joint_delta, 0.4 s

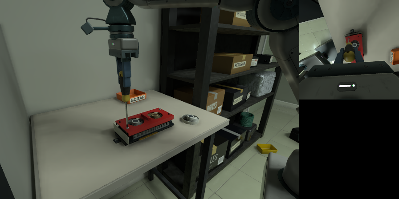R joints -33 30 -13 60 6 91 133, 573 245 218, -1 0 -100, 93 -37 0, 31. Torso joints 341. Base. Camera 229 559 332, 58 -74 -35, -78 -62 0

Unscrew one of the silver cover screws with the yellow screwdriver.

R554498595501456500023470 B500500500
